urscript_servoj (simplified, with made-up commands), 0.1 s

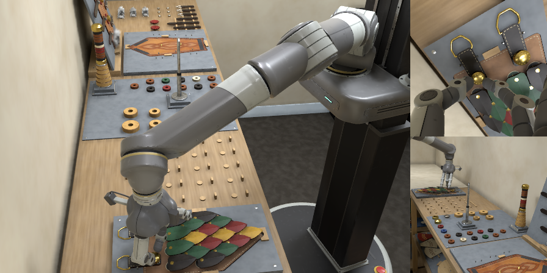R joints -41 72 -41 54 19 80 117, 720 285 52, -3 -3 -100, -69 -73 4, 14, tips 0 -21 175, 30 119 162, 0 17 177, -30 118 163. Torso joints 829. Base. Camera 864 953 861, -30 -75 -59, -93 36 2
servoj([-0.7235, 1.2650, -0.7216, 0.9494, 0.3349, 1.3968, 2.0368])
rq_move(231)
set_thumb([0.000, -0.021, 0.175])
set_index([0.030, 0.119, 0.162])
set_middle([0.000, 0.017, 0.177])
set_ring([-0.030, 0.118, 0.163])
set_torso([0.829])
set_base([0.000, 0.000, 0.0000])

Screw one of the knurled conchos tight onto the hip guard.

servoj([-0.6971, 1.2264, -0.6221, 0.9719, 0.2426, 1.3319, 1.6225])
rq_move(226)
set_thumb([0.000, -0.022, 0.176])
set_index([0.030, 0.124, 0.158])
set_middle([0.000, 0.019, 0.177])
set_ring([-0.030, 0.124, 0.158])
set_base([0.000, 0.000, -0.0001])
